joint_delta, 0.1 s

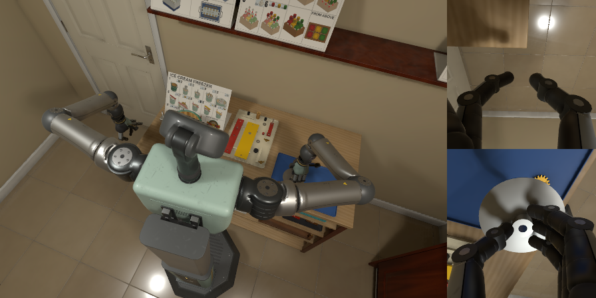R joints 76 72 -96 105 -74 -9 -77, 425 -425 133, -3 0 -100, -94 -33 3, 22, tips 0 -19 145, 23 15 146, 0 21 148, -23 15 146. L joints 97 79 -124 93 -63 -1 95, 420 539 132, 1 2 -100, -99 15 -1, 19, tips 0 19 145, 23 -102 129, 0 -17 147, -23 -103 129. Torso joints 918. Base. Camera -243 -172 1327, 52 11 -85, 26 -97 3

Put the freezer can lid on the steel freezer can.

R501499500499499500500485t500505498i500500500m500492497r500500500 L499499500498500502500501t500500500i500500501m500500500r500499499 B506544488
